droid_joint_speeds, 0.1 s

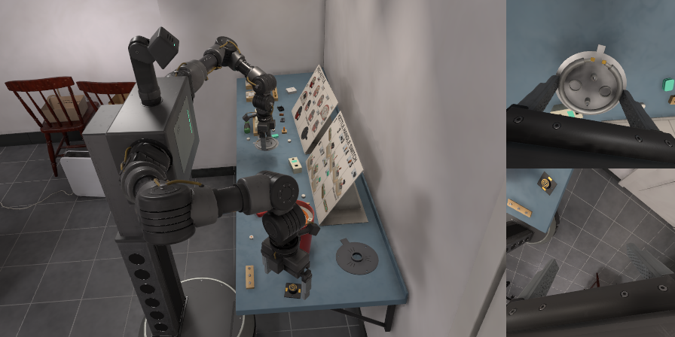R joints 138 57 -140 108 -76 20 -98, 453 -474 343, 0 0 -100, 76 -65 0, 110. L joints 90 75 -118 114 -64 -11 116, 361 491 113, 1 0 -100, 18 98 0, 98. Torso joints 833. Base. Camera 473 -1154 1219, -9 79 -61, 100 5 -7

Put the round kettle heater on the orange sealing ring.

[0.00, 0.01, 0.00, 0.01, 0.00, -0.01, 0.00, 0.00, 0.23, -0.31, -0.07, 0.39, -0.17, -0.04, -1.04, 0.22, 0.002, 0.000, 0.000, 0.00]
